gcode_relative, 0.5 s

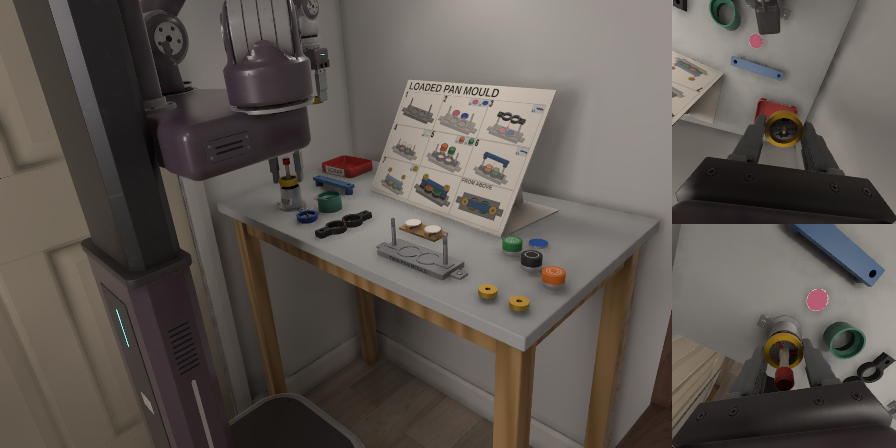R 297 135 81, -1 0 -100, 64 -77 0, 50. L 489 227 240, 1 0 -100, -9 100 0, 49. Base. Camera -385 -835 449, 59 70 -40, 73 -68 -10

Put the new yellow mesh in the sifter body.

T1 G91 G1 X-1.1 Y-1.2 Z-10.9 A0.0 B0.0 C0.0 S45.4
T2 G91 G1 X0.0 Y0.0 Z0.0 A0.0 B0.0 C0.0 S45.0
